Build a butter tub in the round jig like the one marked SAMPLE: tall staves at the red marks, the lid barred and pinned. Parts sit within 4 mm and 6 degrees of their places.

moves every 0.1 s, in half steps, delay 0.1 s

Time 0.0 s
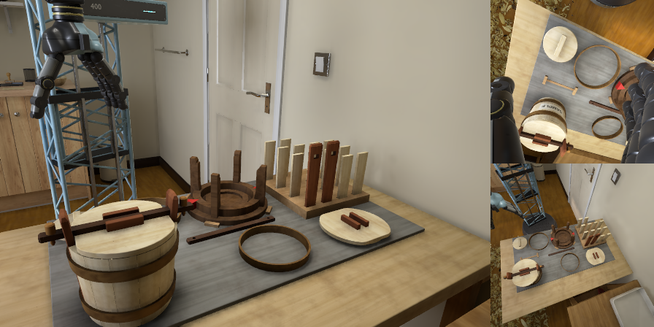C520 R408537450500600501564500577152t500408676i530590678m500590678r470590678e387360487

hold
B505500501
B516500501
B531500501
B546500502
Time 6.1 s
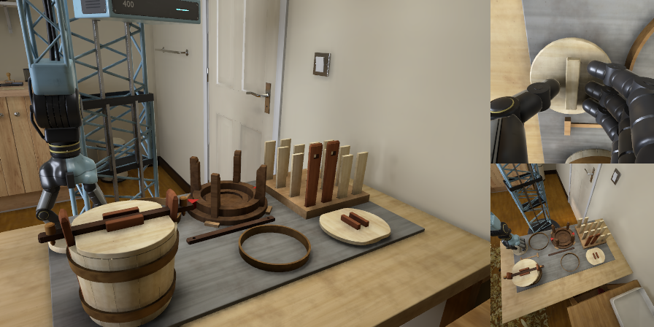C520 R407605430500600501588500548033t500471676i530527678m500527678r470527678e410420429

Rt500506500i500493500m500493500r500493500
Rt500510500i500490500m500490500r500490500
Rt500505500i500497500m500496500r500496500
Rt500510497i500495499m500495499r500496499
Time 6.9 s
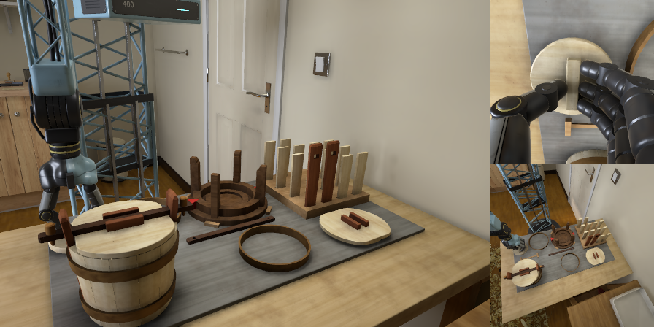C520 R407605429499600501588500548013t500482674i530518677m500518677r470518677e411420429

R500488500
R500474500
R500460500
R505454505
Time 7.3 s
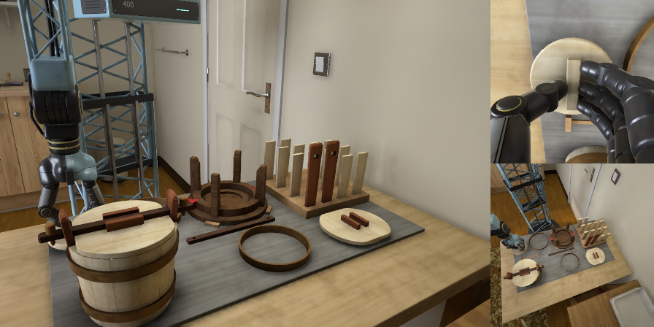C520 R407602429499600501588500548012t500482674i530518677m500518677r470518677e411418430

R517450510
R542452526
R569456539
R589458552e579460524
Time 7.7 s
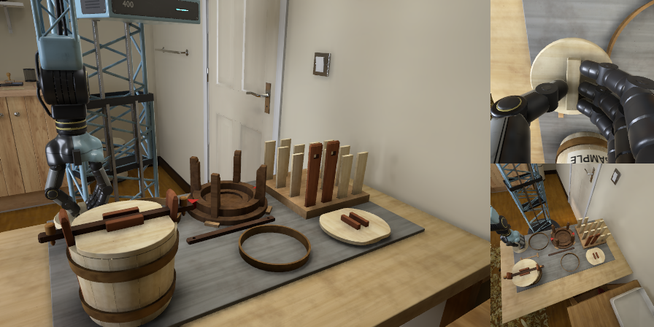C520 R410593432499600500588500548012t500482674i530518677m500518677r470518677e415408432

R600458559e592460530
R602456561e602458538
R604456560e604458544
R604456560e599458549
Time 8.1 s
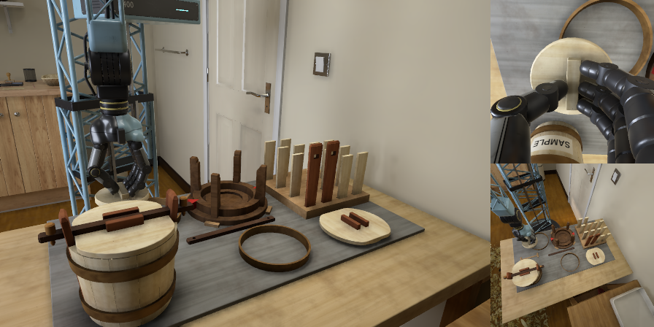C520 R433583445499600500588501548012t500482674i530518677m500518677r470518677e434399439

R604456558501500498500e597458556
R602456561e592458562
R602456561e587456567
R602456561e584456572
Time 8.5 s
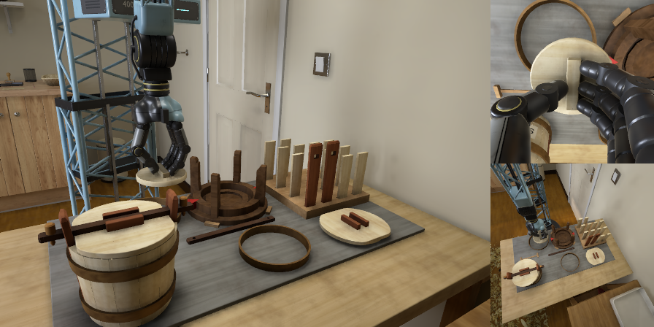C520 R454574457500600501588500548012t500482674i530518677m500518677r470518677e455390450

R602456559e580456577
R604458558500498500500
R604464560
R597482558502498499500
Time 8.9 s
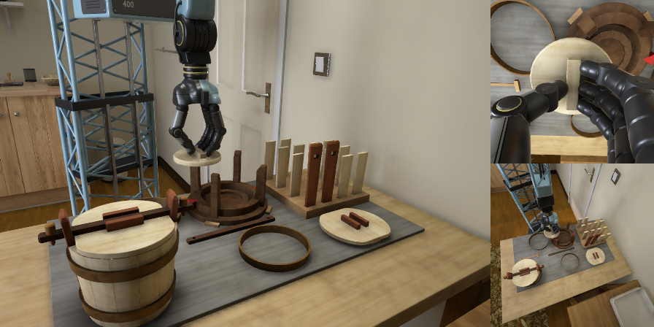C520 R475565470500600500587500549012t500482674i530518677m500518677r470518677e472381467

R587510550
R565550538
R542588524
R520606511
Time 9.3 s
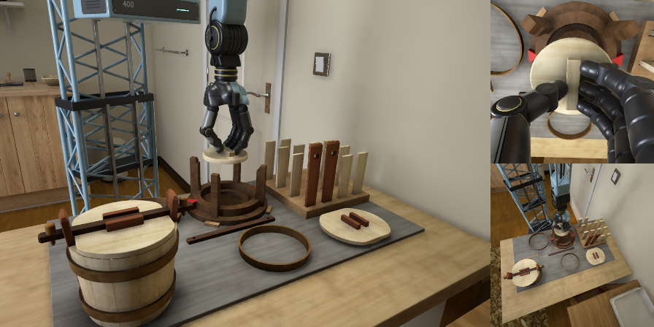C520 R491570479499600501587500549012t500482674i530518677m500518677r470518677e487383479

R505604503
R498582499
R498554499
R499528498
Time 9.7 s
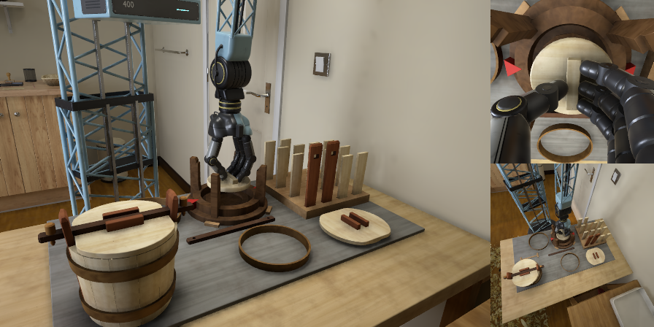C520 R493590480499600501587500549012t500482674i530518677m500518677r470518677e495403475

R498510501
R498502501
hold
hold
R498510499
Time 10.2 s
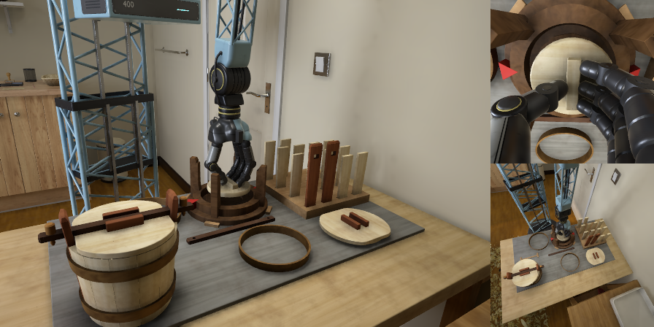C520 R493592480500600501587500549012t500482674i530518677m500518677r470518677e495407474

R497520497502502501500
R497530497502504501500
R499530496502504499500
R498528499502502499500
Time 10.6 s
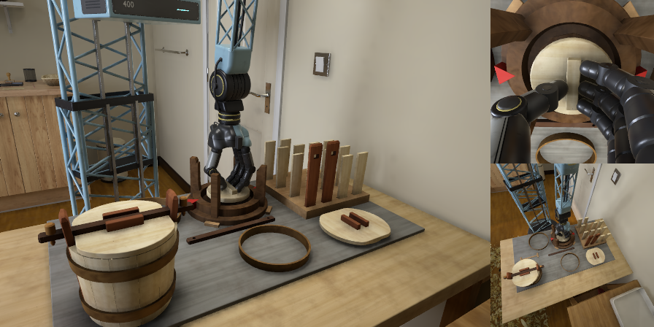C520 R493597480499600502588500548012t500482674i530518677m500518677r470518677e495411472

R499520498
R500512500
hold
hold
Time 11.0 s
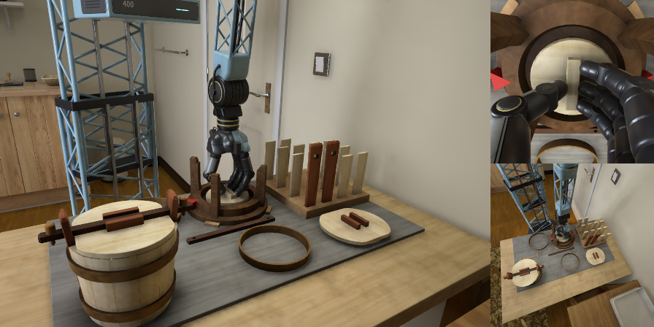C520 R492600480500600503588499547012t500482674i530518677m500518677r470517676e495415470

hold
Rt500511496i500493498m500494498r500494499
Rt500499500i500499500m500499500r500499500
Ri500501500m500501500r500501500
hold
Rt500500499i500501500m500502500r500502500
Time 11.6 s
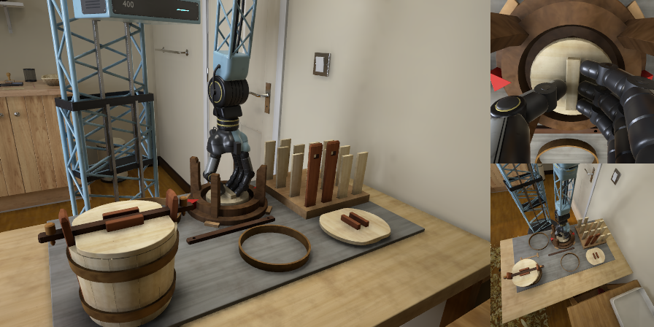C520 R492600480500600503588499547014t500480675i530518678m500518677r470517676e495415470

Rt500499500i500502500m500502500r500502500
Rt500498500i500503500m500504500r500504501
R501506498i500504500r500504501
R501500498t500498500m500504501r500504501
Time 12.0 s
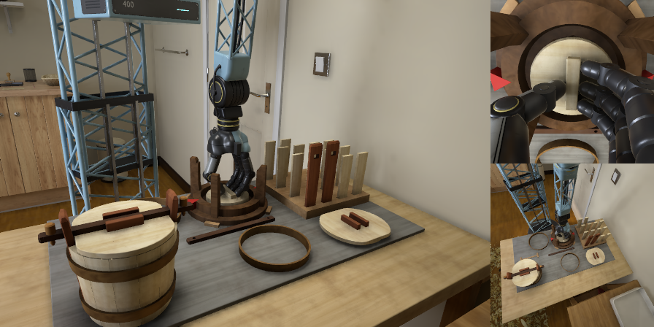C520 R492600480500600503588499547017t500479674i530520677m500520676r470519676e495415470

R500484500i500501500m500501501r500502501
R500462500r500499500
R498436501t500498501r500499500
R499410498t500498501i500501500m500501500r500500501
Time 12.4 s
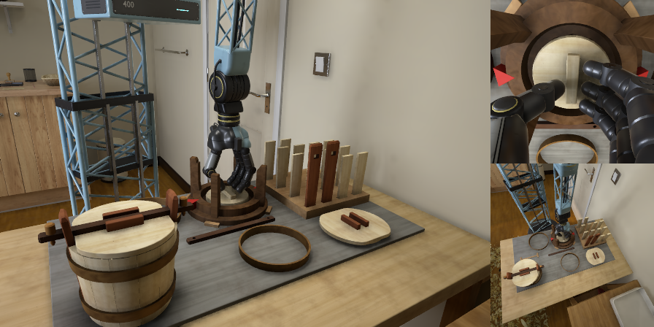C520 R493595480500600503588499547021t500478674i530522677m500522678r470522677e494412471

R503390497t500497501r500502501
R515388486t500497501
R529402471500498500500
R551434451
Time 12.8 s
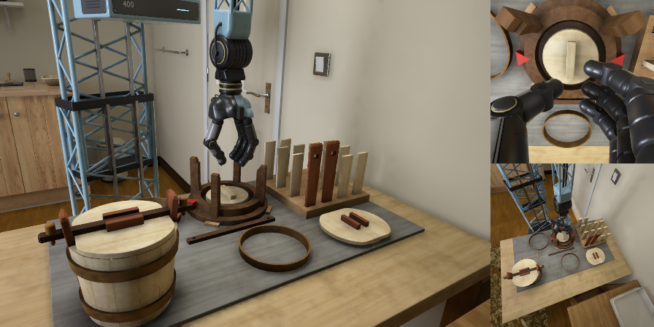C520 R494573478500600503588499547024t500475675i530523678m500523678r470523678e490391476

R572472430e511484524
R585504418499500502500e527522515
R594524413e530546502
R590532413e529560492
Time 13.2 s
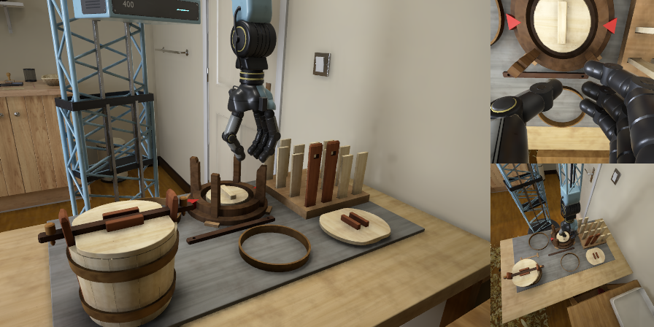C520 R509569464499600502588500548025t500475675i530523678m500523678r470523678e490385480

R586534414e526564491
R586534414498498499500e526570489
R586538416e523576487
R580548424e520584484
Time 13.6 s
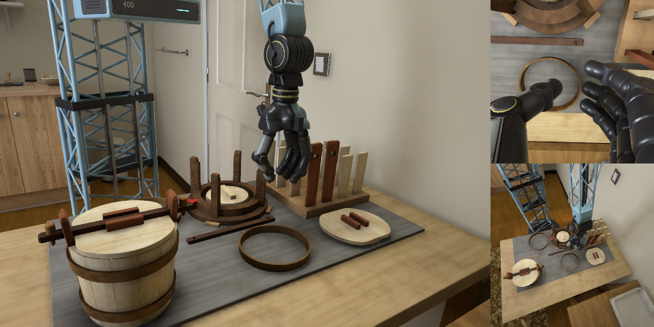C520 R525575448499600502588500548025t500475675i530523678m500523678r470523678e496399479

R565566436e520598484
R544582457e517600487
R521592478e511596487
R507582494497498497500e506576490
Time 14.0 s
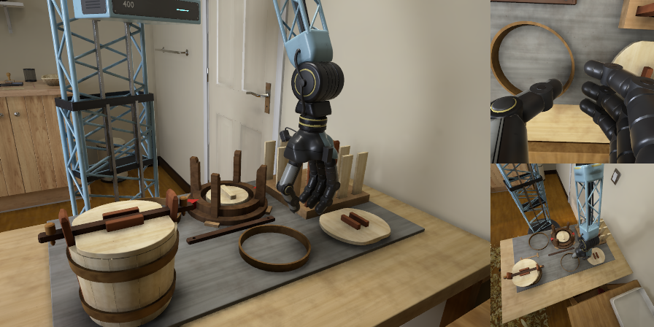C520 R540590434498600502587500549025t500475675i530523678m500523678r470523678e500419476

R500558500e503548497
R498530501
R498512501
hold
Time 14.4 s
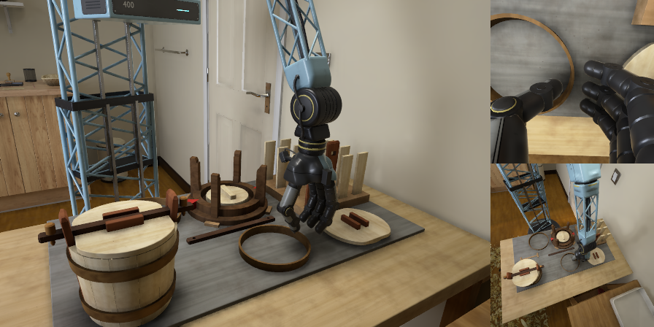C520 R540601434499600501587500549025t500475675i530523678m500523678r470523678e501431475

hold
hold
R498506501500502500500
R498516501
R499526502
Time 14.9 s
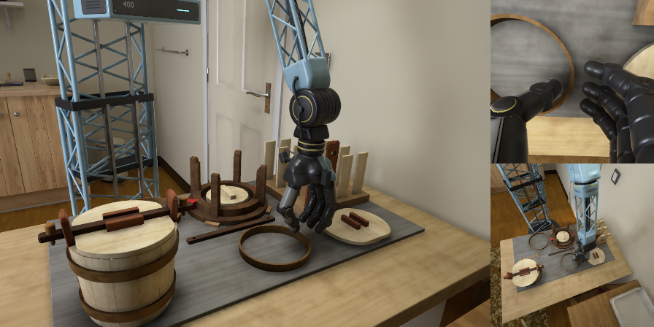C520 R540601434500600501587500549025t500475675i530523678m500523678r470523678e501431474

R501530502
R498528501
R498520501
R499510498
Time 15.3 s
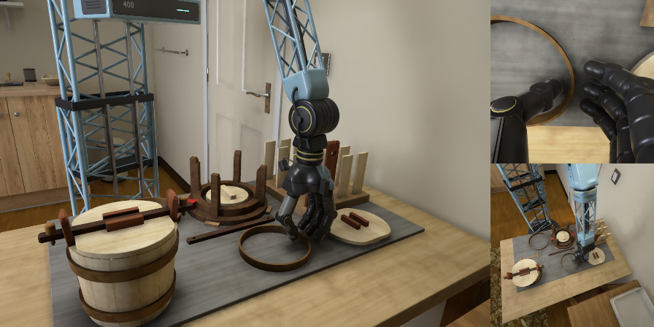C520 R540607434499600501587500549025t500475675i530523678m500523678r470523678e502437474

hold
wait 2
Rt500502500i500498500m500498500r500497500
Rt500504500i500496500m500496500r500496500
Rr500496500
